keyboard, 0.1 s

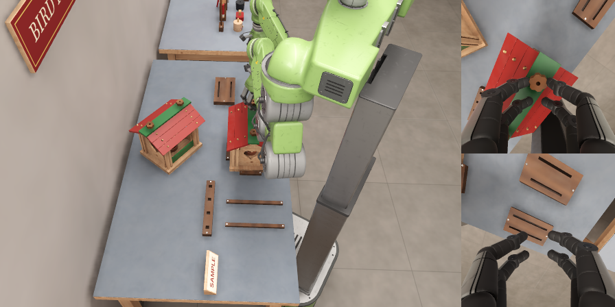R 135 1054 1408, 0 100 0, -42 0 91, 32, tips 18 -24 146, 18 24 146, -18 24 147, -18 -24 146. L 112 1023 1069, 0 100 0, 89 0 46, 24, tips 19 19 147, 18 -20 146, -18 -16 146, -18 14 145. Base. Camera 1254, 1 78 62, 100 -1 0

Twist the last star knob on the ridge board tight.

L> a4 s1 e12 x19 thumb 1 -7 -5 index 0 10 -7 middle 0 8 -7 ring 0 -9 -7
